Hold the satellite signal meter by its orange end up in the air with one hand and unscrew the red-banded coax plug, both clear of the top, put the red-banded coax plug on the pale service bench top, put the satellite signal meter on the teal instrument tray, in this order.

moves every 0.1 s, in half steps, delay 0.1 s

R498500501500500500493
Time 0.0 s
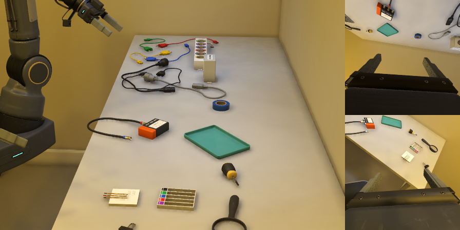C524 R407652560577557528552467421110e311563564 L453627719578558475521513597110e387557668

R506500511500506504500 L519504497520512498500
R517500527502514512486 L547512490553530497496
R526500540505518518500 L566518487575544496500
R530500543505518518485 L569520485581550495494
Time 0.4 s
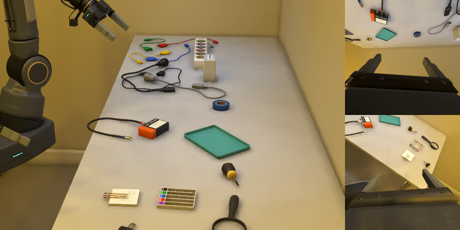C524 R410653565575562523548473417096e311562566 L462629717574564480540482590110e384557668

R529500541503516514500 L562520485578552497500
R527498542503516514493 L558520482577554499500
R527498542504514512500 L556522481576554502500
R527498542503512510493 L551522481573556504496
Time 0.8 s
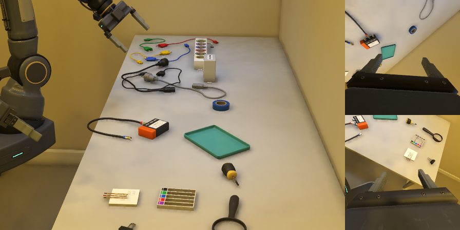C524 R417653574570569517541480411081e316561568 L475634714569572490567442546104e383558671

R527498542502510508500 L549522478571560505500
R528496544502508508493 L545522478569560506500
R528498544501506506500 L541524475570562508500
R526498545500504504493 L536526474569564510496
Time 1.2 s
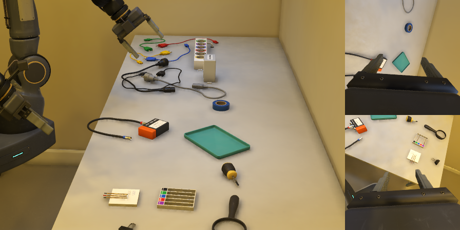C524 R423652583567573513537483409067e324559575 L485639709563578500576438480100e387558676

R528498544 L530526472566564512500
R528498544500500500493 L526526472562564514500
R528496544500498500500 L525526471561566517500
R527496547499496498493 L521528468562568519496
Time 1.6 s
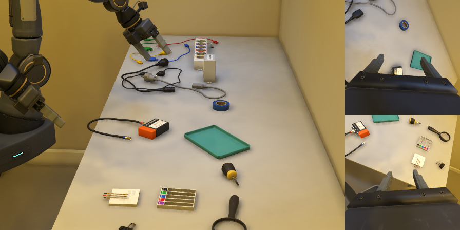C524 R430652593566574513537483409047e330559583 L492646702556583510552475418092e393558678

R528496544498494496500 L515528469560568518500
R528496544497492495492 L510528467559568520500
R529494546496492493500 L507530462558570523500
R527496547495490491500 L502532462556570524496
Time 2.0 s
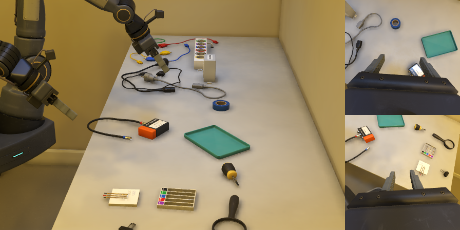C524 R436651602568572515541480411038e336559587 L495652696550584518511515402092e400559681

R529494546497486490500 L498532462554570525500
R528494544496484488500 L494532460554570528500
R521494534497488490500 L491534457552572529500
R507496517499494494497 L487534459550570530500
